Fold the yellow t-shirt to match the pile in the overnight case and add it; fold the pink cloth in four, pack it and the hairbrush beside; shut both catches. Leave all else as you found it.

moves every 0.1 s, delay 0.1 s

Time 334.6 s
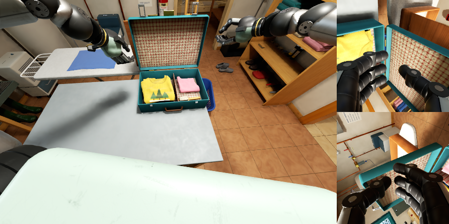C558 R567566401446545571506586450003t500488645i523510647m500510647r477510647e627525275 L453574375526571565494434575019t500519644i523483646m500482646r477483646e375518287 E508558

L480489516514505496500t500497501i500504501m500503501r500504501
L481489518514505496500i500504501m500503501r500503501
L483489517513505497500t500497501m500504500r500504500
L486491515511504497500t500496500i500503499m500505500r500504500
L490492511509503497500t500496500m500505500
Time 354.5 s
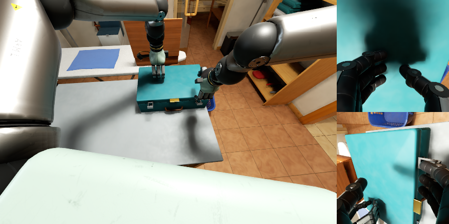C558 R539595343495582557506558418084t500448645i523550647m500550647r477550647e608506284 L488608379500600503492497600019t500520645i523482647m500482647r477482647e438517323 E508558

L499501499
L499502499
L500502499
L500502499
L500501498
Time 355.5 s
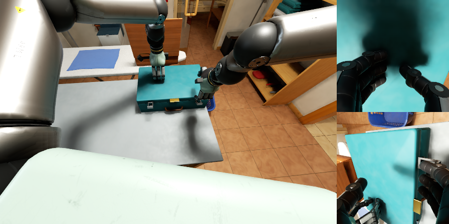C558 R539595343494582557506558419084t500448645i523550647m500550647r477550647e608507284 L488610379500600503492497600019t500520645i523482647m500482647r477483647e438519324 E508558

L499503499r500499500
hold
hold
R499500500
R498501500 Lm500499500
R498501499
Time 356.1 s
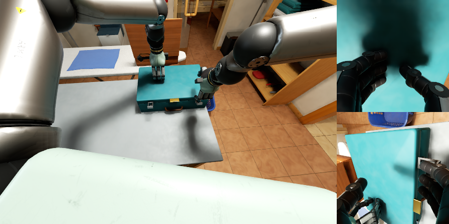C558 R539595343494582557506558419084t500448645i523550647m500550647r477550647e608507285 L488610379501600503492497600019t500520645i523482646m500483646r477483646e438519324 E508558

R497502499500500499500 Lm500499501r500498501
R496503499
R496504499e494499504
R497504499 Li500500501
R497504499 Lm500499501r500498501
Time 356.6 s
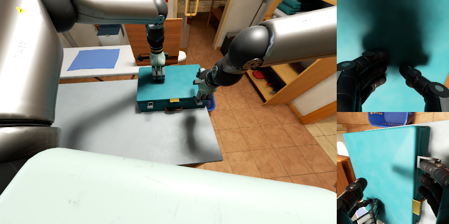C558 R538597343495582557507558419084t500448645i523550647m500550647r477550647e605506286 L488610379501600503492497600019t500520645i523482646m500482646r477483646e438519324 E508558

R497504499
R497504499 Lm500498501
R498504500 Li500499501
R499505500 Lr500497501
R499505499
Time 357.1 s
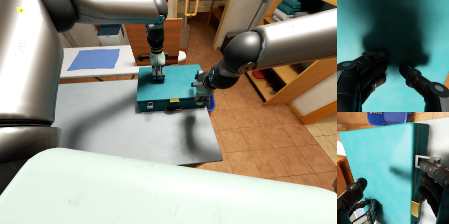C558 R536600343495582557507558418084t500448645i523550647m500550647r477550647e604507288 L488610379500600503492497600019t500520645i523482647m500482647r477482647e438519324 E508558

R499504499
R499504499
R500505500500501499500
R500506500 Li500499500
R499505499500500500500
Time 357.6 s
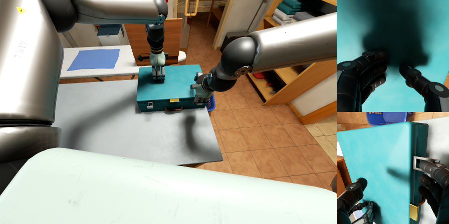C558 R536603343496582557507557418084t500448645i523550647m500550647r477550647e603509290 L488610379500600503492497600020t500520645i523482647m500482647r477482647e438519324 E508558

R499505499
R500505499 Lm500498500
R500505498
R499504497
R499504497501500500500
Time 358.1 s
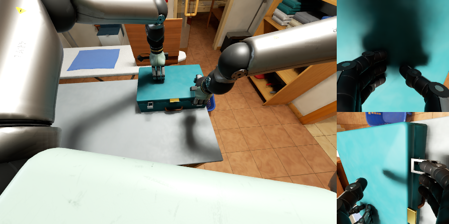C558 R537606343496582557507557418084t500448645i523550647m500550647r477550647e603511291 L488610379501600503492497600020t500520645i523482647m500482646r477482647e438519324 E508558

R500505497
R500505498501500500500
R500505499501500500500 Li500500501m500499501r500498501
R500505499502500500500
R499505500
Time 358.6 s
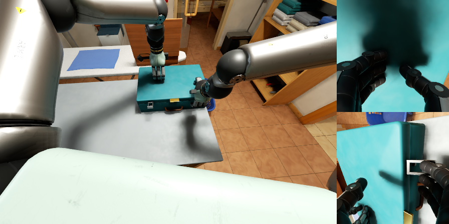C558 R536609342496581559507559419084t500448645i523550647m500550647r477550647e602513292 L488610379501600503492497600020t500520645i523482647m500481646r477482647e438519324 E508558

R499505500502500500500 Lm500500501
R500505501502500500500
R500504501502500500500
R499504501502500500500
R499504502502500500500 Li500499500m500499500
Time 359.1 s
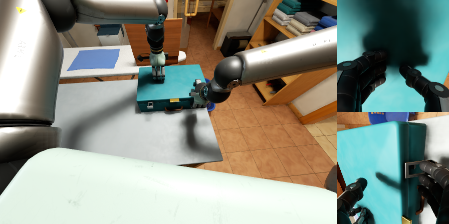C558 R537612343496579561507561421084t500448645i523550647m500550647r477550647e602515294 L488610379500600503492497600020t500520645i523482647m500482647r477482647e438519324 E508558

R499504502502500501500
R499502502
R500501501501500500500e498500501
R500501501
hold
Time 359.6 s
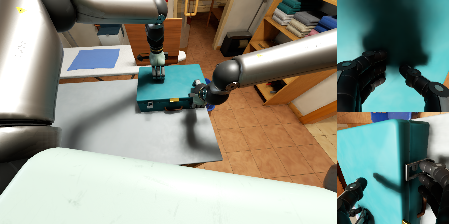C558 R536614344495577563506564423084t500448645i523550647m500550647r477550647e601517295 L488610379501600503492497600020t500520645i523482647m500482647r477482647e438519324 E508558

hold
Lr500499500
hold
R499500500 Lm500500501
R499501502
R499501503 Li500499500
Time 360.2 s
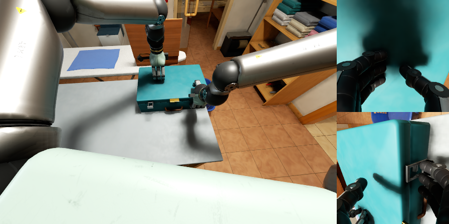C558 R536614345495577564506564423084t500448645i523550647m500550647r477550647e601517295 L488610379501600503492497600020t500520645i523482646m500482646r477482646e438519324 E508558

R499501502 Lr500499501
R499502502
R499501502
R499501502 Li500501500
R499500502 Lm500499500
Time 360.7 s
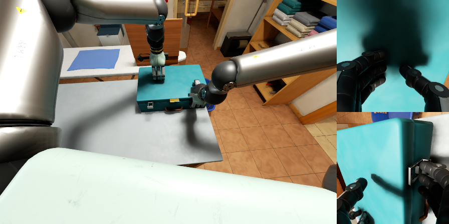C558 R536615346495577564506564423084t500448645i523550647m500550647r477550647e601518296 L488610379501600503492497600020t500520645i523481647m500482647r477482647e438519324 E508558

R500500502
R500500502
R500500502
R499500503i500498500m500499500
hold
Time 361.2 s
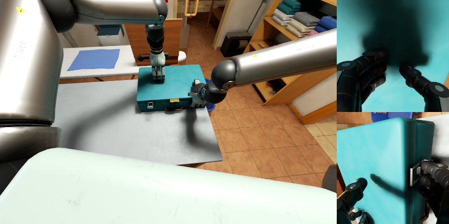C558 R536615347495577563506563423085t500448645i523552646m500552647r477550647e601518296 L488610379501600503492497600020t500520645i523482646m500482646r477482647e438519324 E508558

R499500502m500498500 Li500499500
R499500503i500496501m500497500
R499500503
hold
Ri500496501m500497500 Li500499501
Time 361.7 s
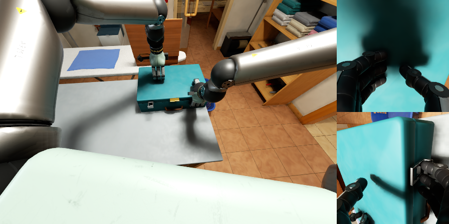C558 R536615348496577563507563423085t500448645i523552646m500552646r477550647e601518296 L488610379501600503492497600019t500520645i523482646m500482646r477483646e438519324 E508558

R499499502
Ri500495500m500497500
L500503499
Rm500496500 Li500498501r500497501
Lm500498501
R499498499i500495501
R500496496 Lr500496501
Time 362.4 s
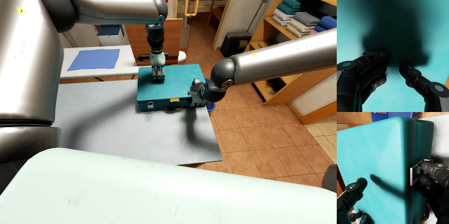C558 R536615348496577563507563423085t500448645i523551646m500551646r477550647e601518296 L488610379501600503492497600019t500520645i523483646m500482646r477483646e438519324 E508558

R500493492i500495501m500497501
R499490489500500501500m500499501 Li500498501
R497485489499500501500i500500499m500502501 Li500498501
R494479491498500500500i500503500m500502500 Lr500497502
R491475493498500499500
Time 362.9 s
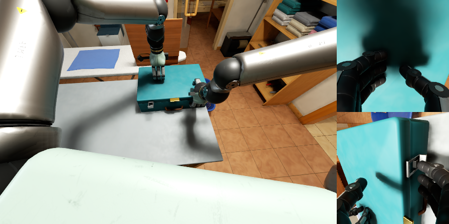C558 R536611344495577563506563423083t500448645i523547647m500549647r477550647e602515294 L488610379500600503492497600020t500520645i523482646m500482646r477482646e438519324 E508558

R487474493497500499500i500503500e488479495 Li500497501
R485479494497500500500e486482497
R484486496498500500500 Lm500499501r500496501
R482492496
R479494497499500500500
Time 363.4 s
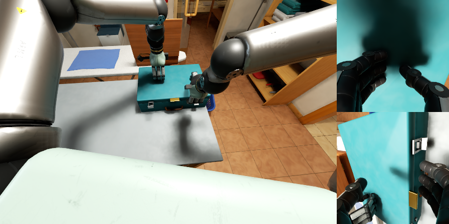C558 R529600341495580560506560420084t500448645i523550647m500550647r477550647e596506292 L489610379501600503492497600020t500520645i523482647m500482647r477482647e438519324 E508558

R477495498
R476496497499500500500
R474496497
R473497498
R472497498499500500500e471496505
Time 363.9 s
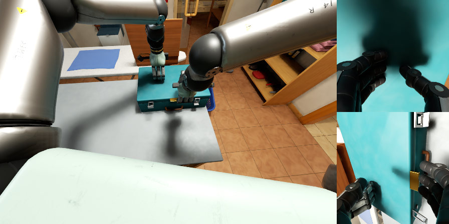C558 R517597340495581558506559419084t500448645i523550647m500550647r477550647e584503296 L489610379501600503492497600020t500520645i523482647m500482647r477482647e438519324 E508558

R472497499
R471497499
R471499498499500500500
R472499498
R473499498
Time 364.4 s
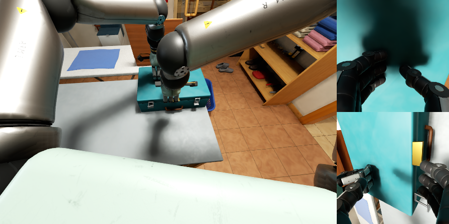C558 R501596340495582557506557418084t500448645i523551647m500550647r477550647e568502298 L489610379501600503492497600020t500520645i523482647m500482647r477482647e438519324 E508558

R474499498 Lr500497501
R475500498
R475502498
R474503498
R476503498e475503498
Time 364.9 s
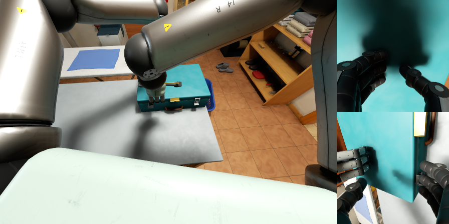C558 R487597339496582557506557418084t500448645i523551647m500550647r477550647e554503300 L489610379501600503492497600020t500520645i523482647m500482647r477482647e439519324 E508558

R479503498
R483502499
R487502499 Lr500498501
R492501499
hold
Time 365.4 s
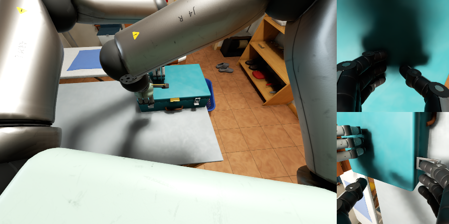C558 R476598339496582557506557418084t500448645i523551647m500550647r477550647e543505299 L489610379501600503492497600020t500520645i523482647m500482647r477482647e439519324 E508558

hold
hold
hold
hold
R502500499 Li500498500
hold
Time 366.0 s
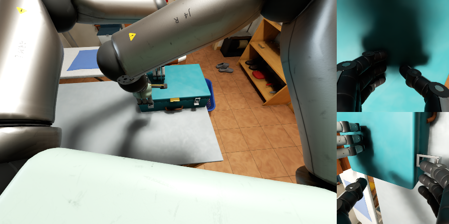C558 R475599339495582557506557418084t500448645i523551647m500550647r477550647e542505299 L489610379501600503492497600020t500520645i523482647m500482647r477482647e439519324 E508558

hold
hold
R501500499
R501502499 Lm500499500
R500504499499500500500
R500505500 Lr500498501
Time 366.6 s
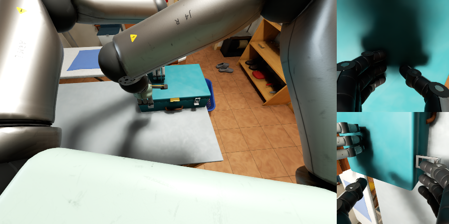C558 R475599339495582557506557418084t500448645i523551647m500550647r477550647e543505299 L489610379501600503492497600020t500520645i523481646m500482647r477482647e439519324 E508558

R500506500 Li500500501
R501506499
R501505499
R501505499 Li500501501r500498501
R500505499
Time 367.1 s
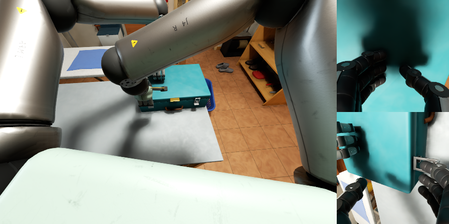C558 R475603339495583556506556418084t500448645i523551647m500550647r477550647e542507300 L489610379501600503492497600020t500520645i523481647m500482646r477482647e439519324 E508558

R500505499499500500500 Lr500498501
R500504499 Lm500501500
R501504499500500500500
R501505498501500500500
R501506497
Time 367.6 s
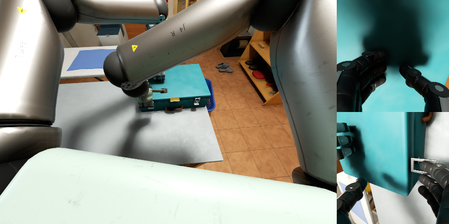C558 R475606339496583556506556417084t500448645i523550647m500550647r477550647e541509301 L489610379500600503492497600019t500520645i523482647m500482646r477482647e439519324 E508558

R501505497501500500500 Li500501500
R501505498 Lm500499500
R501505498501500500500
R501505499502500500500
R500505499
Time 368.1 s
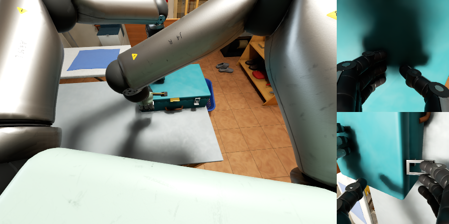C558 R475609338496582557506557418084t500448645i523550647m500550647r477550647e540511301 L489610379501600503492497600020t500520645i523482647m500482646r477482647e439519324 E508558

R500505500502500500500
R501505501 Lr500497501
R501505501502500501500
R501504501502500501500
R500504501502500500500
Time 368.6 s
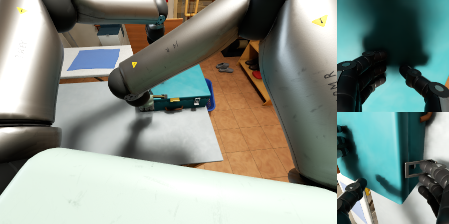C558 R475612338495580560506560420084t500448645i523550647m500550647r477550647e538512302 L489610379501600503492497600020t500520645i523482647m500482646r477482647e439519324 E508558

R500504502502500500500
R500504503502500500500
R500503504502500500500
R500503504
R501502503
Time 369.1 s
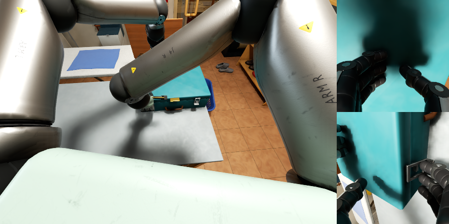C558 R475614340495578563506563422084t500448645i523550647m500550647r477550647e536514302 L489610379501600503492497600020t500520645i523482647m500482646r477482647e439519324 E508558

R501501503
R501501503
R500501502 Lm500501500
R500500501
R501500501
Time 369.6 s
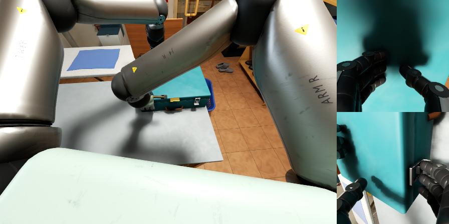C558 R475615342495578563506563422084t500448645i523551647m500550647r477550647e536515302 L489610379501600503492497600020t500520645i523482647m500482646r477482646e439519324 E508558

R501500501
R501500502
Ri500499500 Lm500499500
R501500502
R500500502i500498500 Lr500496501
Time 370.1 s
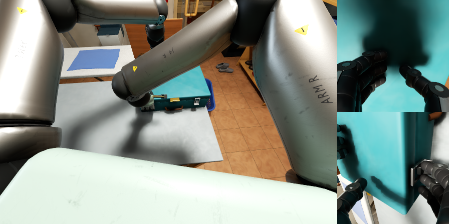C558 R475615343495578562506562422085t500448645i523552646m500551646r477550647e537515303 L489610379501600503492497600019t500520645i523482646m500482646r477482646e439519325 E508558

R500500502
R501500502i500497500
R501500502
Ri500496501m500497501
Lr500496502
Ri500495501m500496500
Rm500496500 Li500500501
Ri500495501m500496500
Ri500495501
Rt500499500r500501500 L500503499t500501500i500499500
R501497499 L500499499
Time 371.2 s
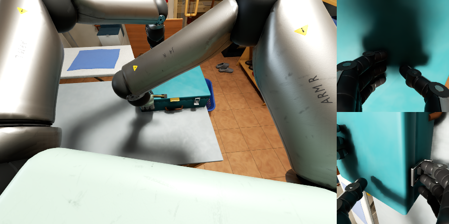C558 R475615343495578562506562422085t500448645i523552647m500551646r477550647e537515303 L489610379501600503492497600020t500520645i523482647m500482646r477482647e439519325 E508558

R502494496t500498500i500497501m500498501r500502500 L500494499i500497500m500499500r500494501
R503490491t500497500m500499501r500503500 L500487498t500502500m500498500r500494501
R503487486500500501500t500498500i500498500r500502500 L500481498t500501500r500499499
R505486485498500501500t500497500i500504500m500503500r500503500 L499480497t500504500i500496500m500496500r500499499
R507486487497500500500t500499500i500504500r500501500e510488497 L497482497501500501500t500502500i500499500m500498500r500502499
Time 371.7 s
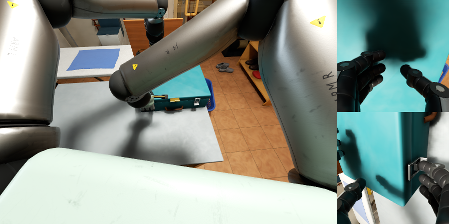C558 R476611338495579562506562422086t500446645i523549647m500550647r477553647e538513301 L488604379501600503492497600023t500521645i523480647m500480646r477477647e438516323 E508558

R510487489496500499500t500497500i500506500m500505500r500503500 L492484496t500505500i500496500m500496500r500498499e496488494
R512488491496500499500t500499499i500502499m500502499r500500499 L488485495t500502500i500499500m500499500r500500499e493484492
R514488493496500500500t500496500i500504499m500504500r500503500 L485486494t500504500i500496500m500496500r500496500e490486492
R516489494496500500500t500499500i500501500m500501500r500501500 L483487494t500501500i500499500m500499500r500499500
R518489495496500500500t500496500i500504500m500504500r500504500 L481488494501500500500t500504500i500496500m500495500r500495500
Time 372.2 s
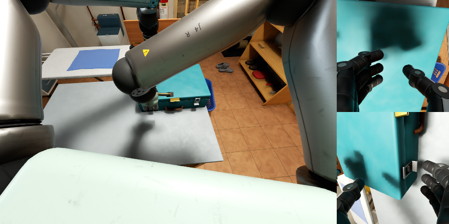C558 R482604334495583556506556418094t500443645i523555647m500555647r477555647e545507300 L482596377500600504492496600031t500526645i523476647m500476646r477476646e434509319 E508558

R520490496496500499500t500499500i500501500m500500499r500501500 L480489493t500501500i500499500m500499500r500499500
R520490496496500499500t500496500i500504500m500503500r500503500 L479490492t500505500i500496500m500496500r500496500
R520490496496500500500t500499500i500501500m500501500r500501500 L480490493500500501500t500501500i500499500m500499500r500499500
R520491497496500500500t500496500i500504500m500504500r500504500 L482491494t500504500i500496500m500496500r500496500
R520491498496500500500t500499500i500501500m500501500r500501500 L483492493t500501500i500499500m500499500r500499500
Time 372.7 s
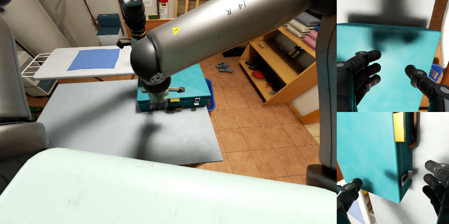C558 R492599332496587550507550414100t500441645i523558647m500558647r477558647e558503300 L471591374500600505493495600038t500529645i523473647m500473647r477473646e424505315 E508558

R520491497496500499500t500496500i500504500m500504500r500504500 L484492493t500504500i500496500m500496500r500496500
R520491497497500499500t500499500i500501500m500501500r500501500 L485493493501500500500t500501500i500499500m500499500r500499500
R520491497497500500500t500496500i500503500m500504500r500504500 L485493492t500504500i500496500m500496500r500496500
R521491497497500500500t500499500i500501500m500501500r500501500 L486492491t500501500i500499500m500499500r500499500
R523491498497500500500t500496500i500503500m500504500r500503500 L486492491t500505500i500496500m500496500r500496500
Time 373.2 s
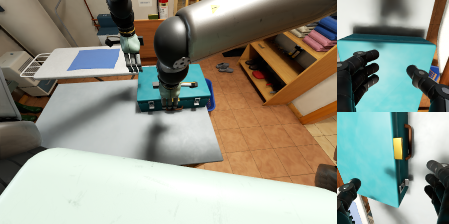C558 R502595331496590544507544410107t500437645i523561647m500562647r477562647e571501297 L462587371500600506493494600045t500532645i523469647m500469647r477469646e415504311 E508558

R524491499497501499500t500499500i500501500m500501500r500501500e523496492 L486492491t500501500i500499500m500499500r500499500e492492491
R524491499497501499500t500496500i500503500m500503500r500503500e523496491 L486493490t500505500i500496500m500496500r500496500e492492490
R523491498496500500500t500499500i500501500m500501500r500501500e524499491 L486493489t500501500i500499500m500499500r500499500e489495491
R524492499496500500500t500497500i500504500m500503500r500503500 L486494489501500500500t500504500i500496500m500496500r500496500
R526492500497500500500t500499500i500501500m500501500r500501500 L487494489t500501500i500499500m500499500r500499500
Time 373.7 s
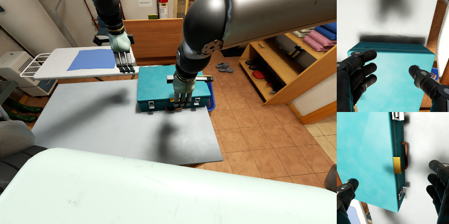C558 R515590331496592538507538408113t500434645i523564647m500565647r477564647e584499293 L454584366500600507493493600051t500535645i523466647m500466646r477466646e408501305 E508558

R526493500497500499500t500497500i500503500m500503500r500503500e522496487 L487494488t500505500i500496500m500496500r500496500
R527492500497500499500t500499500i500501500m500501500r500501500e519490482 L487494487t500501500i500499500m500499500r500499500
R527492500497500500500t500497500i500503500m500503500r500503500e520493483 L486494487t500505500i500496500m500496500r500496500e490495489
R528492500497500500500t500499500i500501500m500501500r500501500 L486494487t500501500i500499500m500499500r500499500e492491486
R529493501497500500500t500497500i500503500m500503500r500503500 L488495486501500501500t500504500i500496500m500496500r500496500e491494487
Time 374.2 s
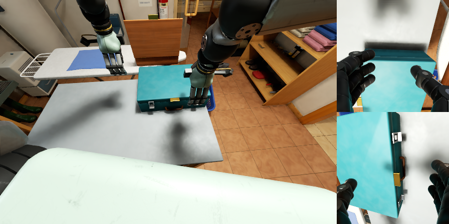C558 R529586331497595532507533406120t500431645i523568647m500568647r477568647e597497285 L446581360500600507493493599058t500539645i523463647m500463646r477463646e400500299 E508558

R530493502497500499500t500499500i500501500m500501500r500501500 L488496486t500501500i500499500m500499500r500499500e489499489
R530493503497500499500t500497500i500502500m500502500r500503500 L487496486t500504500i500496500m500496500r500496500
R530494502496501499500t500499500r500501500 L486496486t500501500i500499500m500499500r500499500
R531493503497501500500t500497500i500502500m500502500r500503500 L487497485t500505500i500496500m500496500r500496500
R531493503497500500500t500499500i500501500m500501500r500501500 L488497484500500500500t500501500i500499500m500499500r500499500
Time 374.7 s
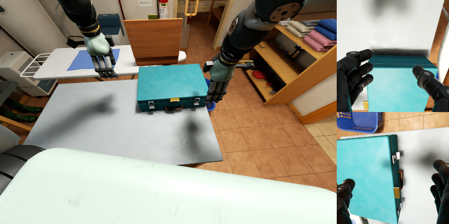C558 R545583333498596526507526404126t500428645i523571647m500571647r477571647e608498278 L439579353499600508493491599064t500542645i523460647m500460646r477460646e392498292 E508558

R530495503497500499500t500497500i500502500m500502500r500502500e513502489 L489498485t500505500i500496500m500496500r500496500
R526496503497500499500t500499500i500501500m500501500e507497489 L491498488t500501500i500499500m500499500r500499500
R519496502t500498500i500502500m500502500r500501500e505497491 L492499490500500500500t500505500i500496500m500496500r500496500
R514497502499500500500i500501500m500501500e504499495 L494499493t500507500i500493500m500493500r500493500
R508498500e502500499 L497499496t500510500i500490500m500490500r500490500
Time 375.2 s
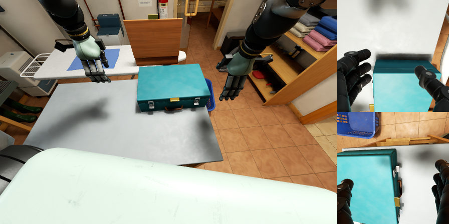C558 R558580335498598522508522403126t500425645i523574647m500574646r477574646e615499271 L433579347499600509493491599071t500546645i523456647m500456647r477456646e385501286 E508558

Lt500512500i500488500m500488500r500488500
Lt500512500i500488500m500488500r500488500
Lt500514500i500488500m500488500r500488500
Lt500513500i500488500m500488500r500488500
Lt500514500i500488500m500489500r500489500
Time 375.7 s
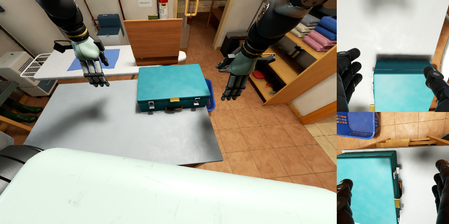C558 R559581335498598522508522403126t500424645i523574647m500574646r477574646e616499270 L433579347499600509493491599105t500562645i523439647m500439647r477439647e385501286 E508558

L501499498t500511500i500491500m500489500r500489500
R499499498 Lt500507500i500493500
Lt500504500
L501499499
hold
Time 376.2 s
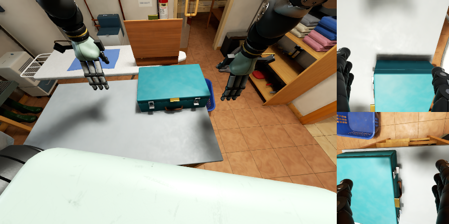C558 R559580335498598522508522403126t500424645i523574647m500574646r477574646e616499270 L433579347499600509493491599126t500575645i523426647m500426647r477426647e385501286 E508558

hold
hold
hold
hold
hold
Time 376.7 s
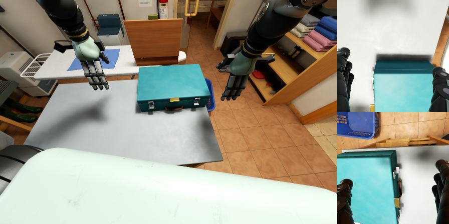C558 R559581335498598522508522403126t500424645i523574647m500574646r477574646e616499270 L433579347499600509493491599126t500576645i523426647m500426647r477426647e385501286 E508558

hold
